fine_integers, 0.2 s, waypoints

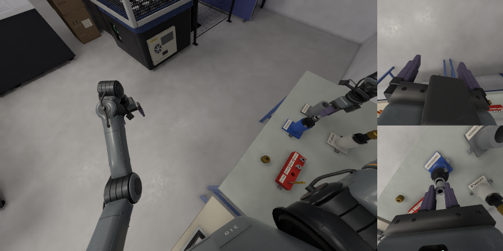R 196 -840 223, 0 0 -100, -24 -97 0, 24. L 636 86 221, 0 0 -100, 0 -100 0, 94. Camera 215 -28 800, 38 -19 -90, -45 -89 0
19554,-83971,22336,-31180,3821,-15,2386,63555,8583,22123,31415,0,0,9400

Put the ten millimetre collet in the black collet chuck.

19693,-83927,21936,-31185,3820,-5,0,63561,8585,22127,31416,3,1,9400
